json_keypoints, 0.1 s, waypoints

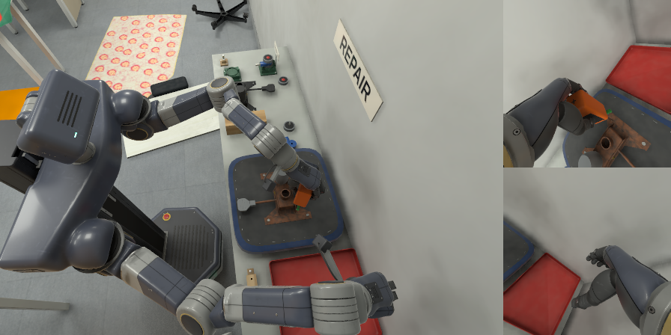R 683 -325 374, 0 0 -100, 98 21 0, 88, tips 15 -4 124, 21 99 126, 4 99 125, -12 99 122, -28 99 105. L 611 -47 285, 2 -2 -100, -95 32 -3, 36, tips 11 -25 123, 21 -75 126, 4 -76 126, -12 -67 122, -27 -88 110. Base. Camera 460 -374 1039, 0 49 -87, 100 -3 -2
{"right": {"points": [683.5, -324.8, 494.4, 630.6, -336.2, 374.4, 736.2, -313.6, 374.3], "thumb": [15.2, -4.4, 124.2], "index": [21.0, 98.6, 125.5], "middle": [4.0, 98.8, 125.3], "ring": [-12.4, 99.1, 121.6], "little": [-28.3, 99.2, 105.1]}, "left": {"points": [608.6, -44.0, 404.8, 584.9, -37.7, 284.1, 637.5, -55.7, 285.7], "thumb": [11.4, -24.7, 123.2], "index": [20.7, -74.5, 125.5], "middle": [4.0, -76.2, 125.5], "ring": [-12.3, -66.6, 121.7], "little": [-27.0, -87.5, 109.7]}, "base": [0.0, 0.0, 0.000]}

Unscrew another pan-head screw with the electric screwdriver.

{"right": {"points": [682.9, -324.7, 494.7, 630.5, -336.1, 374.6, 736.0, -313.5, 374.8], "thumb": [15.2, -4.5, 124.2], "middle": [4.0, 98.7, 125.3], "ring": [-12.5, 99.2, 121.7], "little": [-28.2, 99.2, 105.5]}, "left": {"points": [654.8, -36.7, 394.9, 636.9, -31.4, 274.5, 676.1, -44.8, 275.3], "thumb": [17.5, -61.3, 108.4], "index": [20.1, -49.3, 118.6], "middle": [4.3, -61.0, 121.3], "ring": [-12.3, -66.4, 121.6], "little": [-27.0, -88.4, 109.8]}, "base": [0.4, -0.5, 0.000]}
